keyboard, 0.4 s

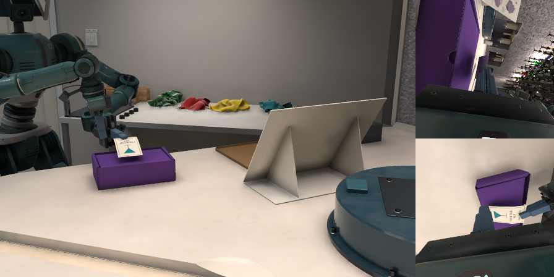R -318 370 1393, 14 99 6, -32 -1 95, 0. L -280 419 1520, 68 10 -73, 3 -99 -11, 0. Base. Camera 542, 0 27 96, 100 1 0

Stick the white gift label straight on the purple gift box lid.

R> d2 s2 e1 L> a1 f2 s1 x1
